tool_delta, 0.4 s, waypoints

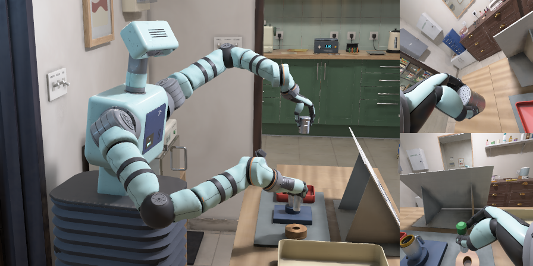R 278 589 1603, 27 64 72, 94 0 -35, 5, tips 13 27 104, 13 53 105, 6 36 56. L 365 475 2014, 0 100 0, -91 0 -42, 27, tips 13 -20 104, 18 -61 105, 3 -59 105. Camera 729, 0 24 97, 100 1 0

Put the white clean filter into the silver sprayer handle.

R571485511507500495495t502518493i503482494m500501497 L500500500500500500486t501476492i499517496m501508497
